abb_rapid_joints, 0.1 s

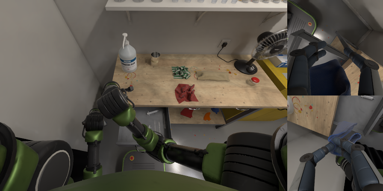R joints -61 21 132 -34 -100 -163, 385 140 1208, 29 10 -95, -89 -33 -31, 0, tips 0 -10 144, 12 3 147, -12 4 147. L joints 2 -29 141 -22 -69 -153, 350 280 983, 12 7 -99, 86 50 14, 40, tips 0 29 146, 12 -28 147, -12 -29 146. Torso joints 705. Base. Head 0 58. Camera 101 2 1697, 53 0 -85, 0 -100 0
T_ROB_R: MoveAbsJ [-60.6,21.0,132.0,-34.0,-100.3,-162.7], vmax, fine, tool0;
T_ROB_R: g_MoveTo 0.0;
T_ROB_R: Set_thumb [0.0,-9.6,143.7];
T_ROB_R: Set_index [11.5,2.7,147.1];
T_ROB_R: Set_middle [-11.5,4.0,146.7];
T_ROB_L: MoveAbsJ [2.5,-29.1,141.2,-21.5,-68.9,-152.5], vmax, fine, tool0;
T_ROB_L: g_MoveTo 40.5;
T_ROB_L: Set_thumb [0.0,29.2,145.7];
T_ROB_L: Set_index [11.5,-28.2,146.6];
T_ROB_L: Set_middle [-11.5,-28.6,146.3];
Set_torso [705.2];
Set_base [0.0,0.0,0.0];
Set_head [0.0,58.0];

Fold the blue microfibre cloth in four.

T_ROB_R: MoveAbsJ [-60.6,20.9,132.0,-34.0,-100.2,-162.7], vmax, fine, tool0;
T_ROB_R: Set_thumb [0.0,19.8,125.1];
T_ROB_R: Set_index [11.5,-24.1,130.6];
T_ROB_R: Set_middle [-11.5,-20.8,131.3];
T_ROB_L: MoveAbsJ [2.5,-29.2,141.1,-21.6,-68.8,-152.4], vmax, fine, tool0;
T_ROB_L: g_MoveTo 40.2;
T_ROB_L: Set_thumb [0.0,29.5,145.9];
T_ROB_L: Set_index [11.5,-28.1,146.8];
T_ROB_L: Set_middle [-11.5,-28.9,146.3];
